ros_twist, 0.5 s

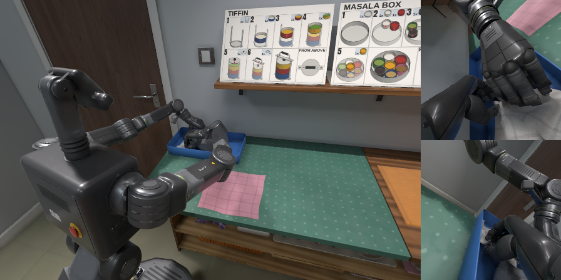R 585 74 819, -4 39 -92, -9 91 39, 12, tips 14 34 125, 22 59 126, 4 63 126, -13 64 123, -29 65 110. L 690 85 820, 9 3 -100, -32 95 0, 18, tips 15 -31 124, 21 -65 125, 4 -62 126, -13 -64 122, -29 -64 110. Base. Camera -180 -563 1509, 70 45 -55, 51 -86 -7

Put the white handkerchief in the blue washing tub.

right_twist: {linear: {x: 0.004, y: -0.013, z: 0.073}, angular: {x: -0.10, y: -0.01, z: 0.00}}
right_gripper: {position: 0.033}
right_thumb: {thumb_x: 0.001, thumb_y: 0.000, thumb_z: -0.002}
right_index: {index_x: 0.000, index_y: 0.004, index_z: -0.002}
right_middle: {middle_x: 0.001, middle_y: 0.004, middle_z: -0.002}
right_ring: {ring_x: 0.001, ring_y: -0.002, ring_z: -0.002}
right_little: {little_x: 0.003, little_y: 0.003, little_z: -0.001}
left_twist: {linear: {x: -0.006, y: 0.008, z: 0.082}, angular: {x: -0.08, y: 0.01, z: 0.02}}
left_gripper: {position: 0.033}
left_thumb: {thumb_x: -0.001, thumb_y: 0.002, thumb_z: 0.000}
left_index: {index_x: 0.000, index_y: 0.000, index_z: 0.000}
left_middle: {middle_x: 0.001, middle_y: -0.006, middle_z: -0.003}
left_ring: {ring_x: 0.000, ring_y: 0.004, ring_z: -0.003}
left_little: {little_x: 0.002, little_y: -0.007, little_z: 0.000}
cmd_vel: {linear: {x: 0.000, y: 0.000}, angular: {z: 0.000}}
